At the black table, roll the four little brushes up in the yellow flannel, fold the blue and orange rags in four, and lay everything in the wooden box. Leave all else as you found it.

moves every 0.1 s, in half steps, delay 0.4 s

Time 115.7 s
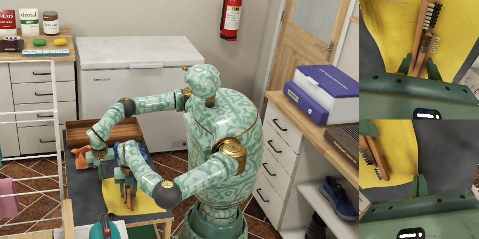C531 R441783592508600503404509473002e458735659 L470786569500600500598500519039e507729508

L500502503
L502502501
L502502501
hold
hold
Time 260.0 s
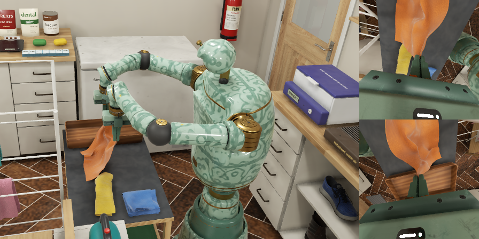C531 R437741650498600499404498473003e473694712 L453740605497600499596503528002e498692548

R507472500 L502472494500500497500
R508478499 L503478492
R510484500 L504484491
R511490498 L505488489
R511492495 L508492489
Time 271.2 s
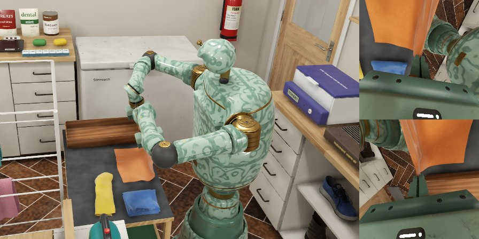C531 R478761658523597506407524474003e480702725 L492761603522597506594477526002e503706531

R476512493503500492500 L474514491502500494500
R476514493503500492500 L476516493503500492500
R476518493503500490500 L476518493503500492500
R476520493503500490500 L475518494503500492500
R477522494504500491500 L476520495503500492500
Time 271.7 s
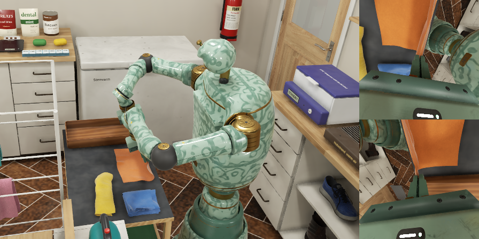C531 R470765656530595508409531474003e476704719 L485764600528596508592471526002e503709532

R477522494504500491500 L477522494500500493500
R479522495503500490500 L480522493502500494500
R482522494501500491500 L482522494502500494500
R485524494502500494500 L482524494501500496500
R486526495502500494500 L483526496501500496500
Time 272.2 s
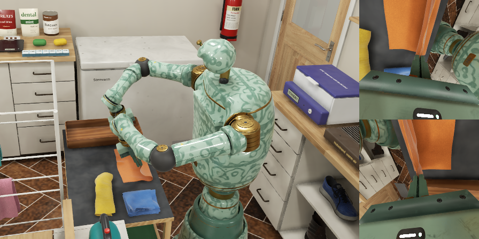C531 R463770654539591511412540475003e473706712 L478769599535593510590463525002e502713535

R485528497502500494500 L485530497
R485530497502500494500 L485532497502500497500
R486530495502500494500 L486530495
R488528496501500496500 L490528497500500497500
R492524497502500497500 L492524497500500497500
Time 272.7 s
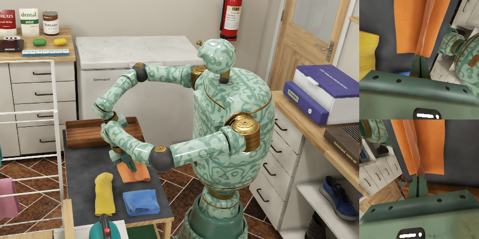C531 R458776653546588513416548476003e470711705 L473776597540591511587458525002e502717540

R494516498 L494518498
R498508499
R500502500 L500502500
hold
hold
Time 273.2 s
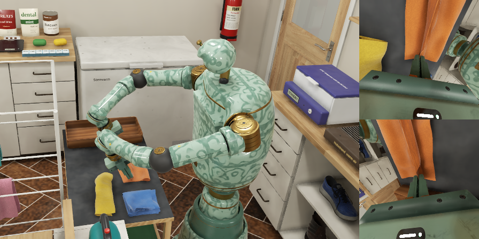C531 R454784652551585514418553477003e469716698 L469784596543589512586455524002e502722546

hold
hold
R500498500500500500518 L498498499500500500518
R498498499
R498498499499500502500 L496498499500500503500
R498498499499500504500 L496496499499500504500
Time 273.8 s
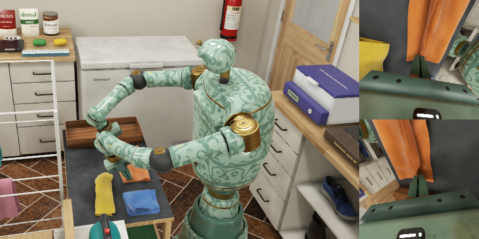C531 R454785652551585514418553477003e469716697 L469785596543589512586455524002e502723546

R497498500498500506500 L497496498
R497496500 L497498498499500502500
R498498499498500503500 L498498499499500502500
L497498500
L500500500500500503500
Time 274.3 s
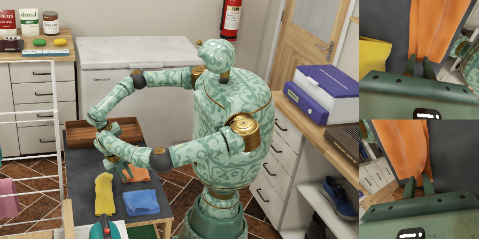C531 R453785652549586514417551477021e469716698 L468785595542590512587457524020e502723546

R500498500
L501498498500500500500
L500498500
hold
R500500500500500503500 L502498501
